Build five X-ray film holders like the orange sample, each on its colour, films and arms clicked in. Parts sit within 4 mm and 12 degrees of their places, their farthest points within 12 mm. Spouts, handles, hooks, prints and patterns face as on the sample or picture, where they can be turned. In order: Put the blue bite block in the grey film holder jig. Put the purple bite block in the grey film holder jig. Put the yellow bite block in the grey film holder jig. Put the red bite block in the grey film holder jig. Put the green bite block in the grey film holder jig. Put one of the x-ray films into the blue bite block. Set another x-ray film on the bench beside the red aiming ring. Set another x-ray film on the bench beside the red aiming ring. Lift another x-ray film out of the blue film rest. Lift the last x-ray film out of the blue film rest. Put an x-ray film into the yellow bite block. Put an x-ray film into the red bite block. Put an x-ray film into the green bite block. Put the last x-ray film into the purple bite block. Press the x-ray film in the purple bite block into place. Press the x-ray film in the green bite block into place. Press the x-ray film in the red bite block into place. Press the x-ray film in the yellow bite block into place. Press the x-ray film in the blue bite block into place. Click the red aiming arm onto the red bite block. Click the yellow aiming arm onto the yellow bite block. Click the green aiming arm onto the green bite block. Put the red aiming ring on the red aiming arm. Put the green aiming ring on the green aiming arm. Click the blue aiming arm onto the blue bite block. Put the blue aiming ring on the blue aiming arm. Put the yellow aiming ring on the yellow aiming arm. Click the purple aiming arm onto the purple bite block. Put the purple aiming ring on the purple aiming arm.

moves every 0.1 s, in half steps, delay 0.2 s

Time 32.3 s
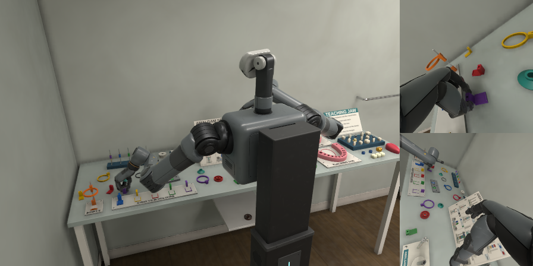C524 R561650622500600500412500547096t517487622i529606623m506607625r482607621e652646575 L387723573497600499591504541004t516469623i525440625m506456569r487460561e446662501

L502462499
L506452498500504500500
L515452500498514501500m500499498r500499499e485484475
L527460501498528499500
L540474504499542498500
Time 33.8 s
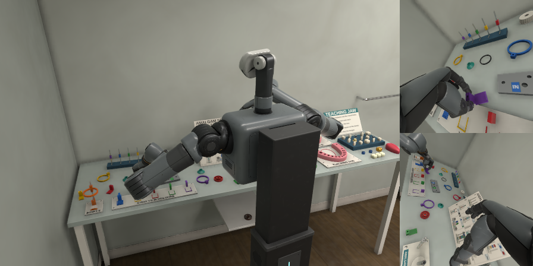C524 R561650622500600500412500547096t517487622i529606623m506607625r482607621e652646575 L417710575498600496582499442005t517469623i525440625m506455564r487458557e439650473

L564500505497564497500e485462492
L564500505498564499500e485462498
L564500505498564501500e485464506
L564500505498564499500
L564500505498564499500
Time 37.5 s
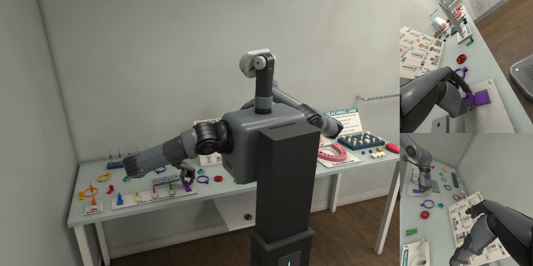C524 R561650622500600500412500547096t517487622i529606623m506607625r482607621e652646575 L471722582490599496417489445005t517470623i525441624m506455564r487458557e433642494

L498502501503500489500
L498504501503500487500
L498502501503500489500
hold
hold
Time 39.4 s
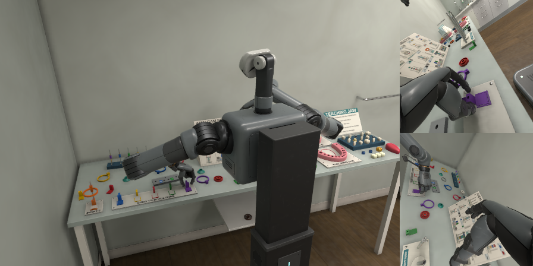C524 R561650622500600500412500547096t517487622i529606623m506607625r482607621e652646575 L471722583500600499416500445017t517478624i525432624m506457570r487460562e433642492

hold
Rm500499500 Lr500500501
Rm500485500r501492501
Rm500453486r503463497
Ri500499500m500444466r505438472
Rm500456454r504445451
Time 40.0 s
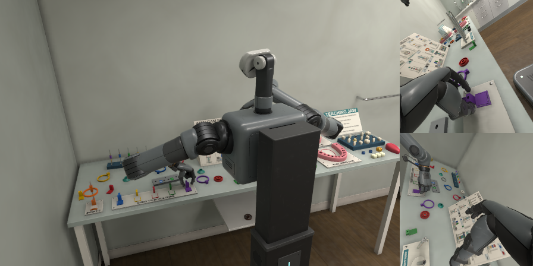C524 R561650622500600500412500547096t517487622i529606623m506604625r482605621e652646575 L471722583500600499416500445016t517477624i525432624m506457575r487460567e433642492

Rm500480464r502470454
hold
Rm500499494r500499492
Rm500500498r500500495
Rt500505502i499490502r500501495 L498490499
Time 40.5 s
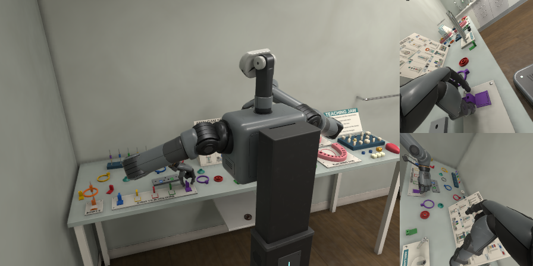C524 R561650622500600500412500547071t517487622i529605624m506544577r487540573e652646575 L471722583500600499416500445016t517477624i525432624m506457575r487460567e433642492

Rt500511502i499484502 L495468497
Ri499485501 L493454496
Rt500511501i499489500 L490452492498498501500
Rt500511500i499490500 L481444491498496501500
Rt500510500i499489500 L470432488500494500500
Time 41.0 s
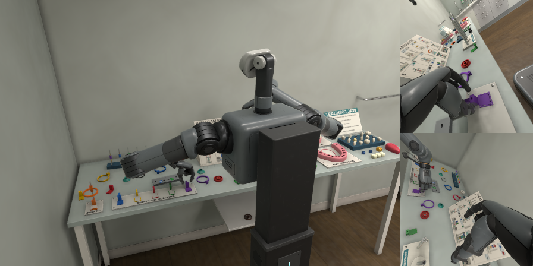C524 R561650622500600500412500547058t517494624i528593625m506544575r487540567e652646575 L470718582500600499416500445016t517477624i525432624m506457575r487460567e432639490

Rt500510500i499489500 L460418484500494500500e486434471
Rt500510500i499489500 L453410480500492500500e489424468
Rt500509500i500494500 L447404479501490502500e495418466
Rt500507500i500494500 L447404479501490502500
Rt500508500 L449406479500492500500
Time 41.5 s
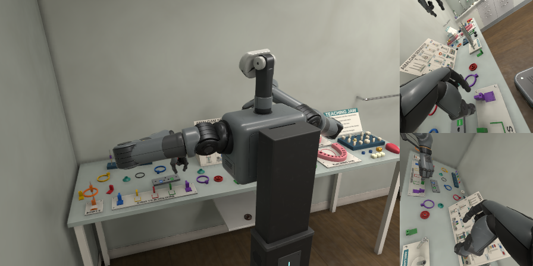C524 R561650622500600500412500547032t517511624i526575625m506544575r487540566e652646575 L461697579500600499420499440016t517477624i525432624m506457575r487460567e428624483

Rt500501499i500494499 L451412480498492501500
Rt501515497i499483495m500500497r500500498 L458426484498494501500
Rt500503500i500501500m500500499r500500501 L470448489500496500500
Rt500508499i500496499r500499500 L481468493
Rt499498501i501509502m500500501r500500501 L488480495498498499500
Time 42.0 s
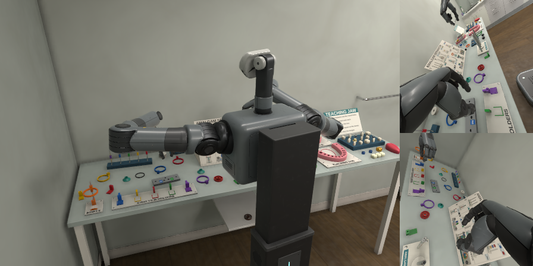C524 R561650622500600500412500547017t517521623i525564624m506544575r487540566e652646575 L448672573498600500425499434016t517477624i525432624m506457575r487460567e430604474

Rm500500501 L491486498
L494492500500498500500
L498496499
Rt500499500
hold
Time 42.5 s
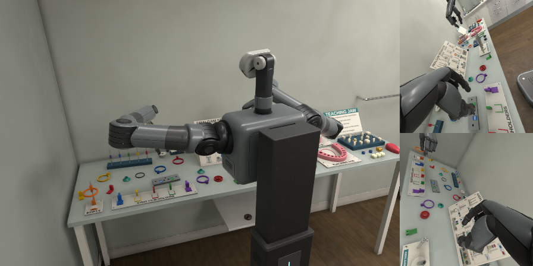C524 R561650622500600500412500547015t517525624i525568625m506544575r487540566e652646575 L444666572499600499426499433016t517477624i525432624m506457575r487460567e431600473

hold
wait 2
B501500501
B502500507
B505500516
B507500527
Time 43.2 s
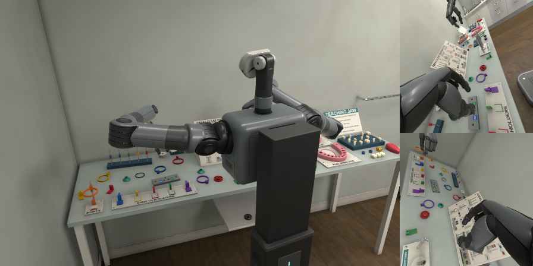C524 R561650622500600500412500547016t517524623i525568625m506544575r487540566e652646575 L445666572499600500426499433016t517477624i525432624m506457575r487460567e431599473

R496500501 L496502501 B510500536
L496502499 B512501544
R496500499 B515501551
B517501559
B519501566
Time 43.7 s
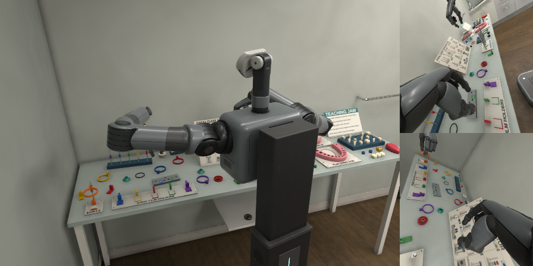C524 R547650626499600500408499539016t517524623i525568625m506544575r487540566e642646587 L436666565499600499433499426016t517477624i525432624m506457575r487460567e432599465

R498500501 L498500499 B521502573
B522502578
B523502582
B525503584
B526503587
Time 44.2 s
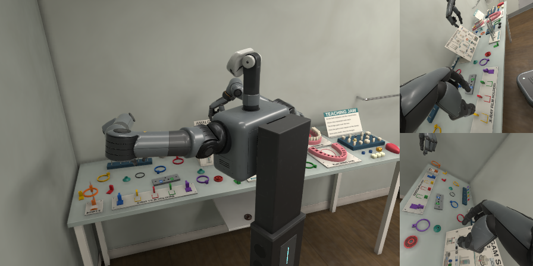C524 R512650629499600500401499517016t517524623i525568625m506544575r487540566e613646613 L417666544499600499451499413016t517477624i525432624m506457575r487460567e437599446

B526503588
B526503588
B526503588
B526503586
B526503583
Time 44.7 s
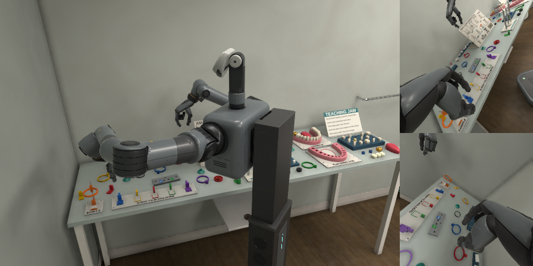C524 R466650620500600500401500486016t517524623i525568625m506544575r487540566e567646636 L401666511499600499480499402016t517477624i525432624m506457575r487460567e450599423

B525503579
B523503575
B522503570
B521503565
B519503558
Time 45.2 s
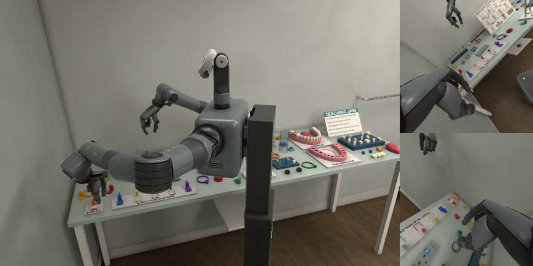C524 R424650597500600500410500457016t517524623i525568625m506544575r487540566e516646643 L396666473500600499511499401016t517477624i525432624m506457575r487460567e469599404

B517502551
B515502544
L501498504 B512502538
R503500503 B510502532
B508502524
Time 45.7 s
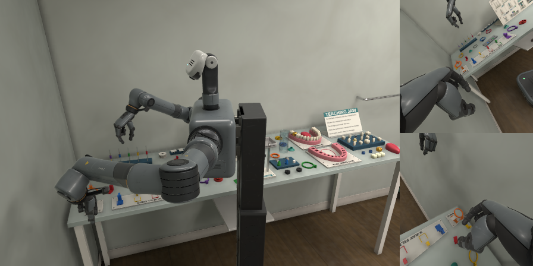C524 R400650573500600500421500438016t517524623i525568625m506544575r487540566e479646639 L399666447500600499532499405016t517477624i525432624m506457575r487460567e486599396

B505502516
L499500502 B502502508
hold
R503498503
hold
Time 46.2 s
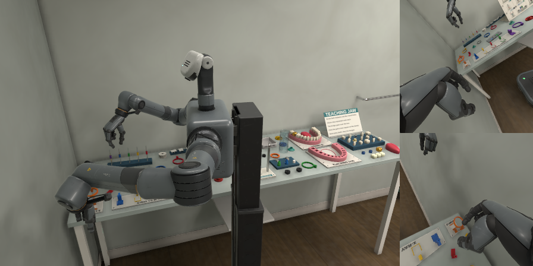C524 R392650564500600500427500432016t517524623i525569625m506544575r487540566e467646635 L402666438500600499540499408016t517477624i525432624m506457575r487460567e492599393

hold
hold
hold
hold
hold
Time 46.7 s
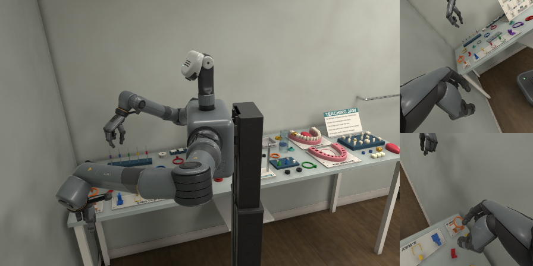C524 R393650564500600500427500432016t517524623i525569625m506544575r487540566e467646635 L402666438500600499540499408016t517477624i525432624m506457575r487460567e492599393

R481520505498506499500 B500500500
R459544509493512498500
R442564514491516496500
R428576518490520494500
R422584519488522495500
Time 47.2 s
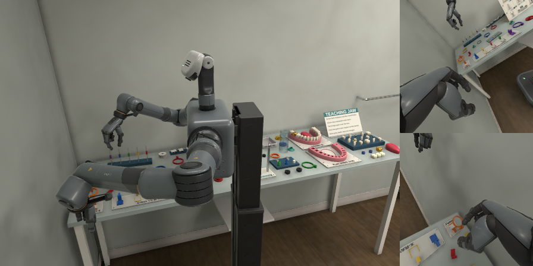C524 R388654565501600497424499435016t517524623i525569625m506544575r487540566e466648634 L402666438500600499540499408016t517477624i525432624m506457575r487460567e492599393

R418586518487524497500
R418588518487526497500
R416588519487526497500
R416590519487524499500
R417590521487524499500
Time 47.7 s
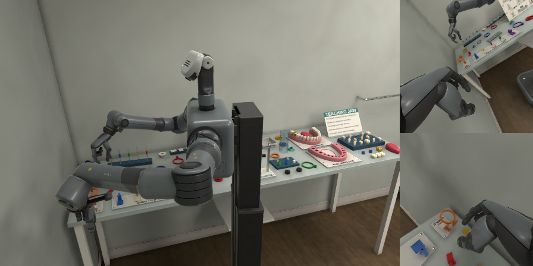C524 R367677569504599485412497453016t517524623i525569625m506544575r487540566e463656628 L402666438500600498540499408016t517477624i525432624m506457575r487460567e492599393

R418588520487524499500
R418586520488524501500
R424584517488524501500
R434578516488522501500
R453558511492516502500
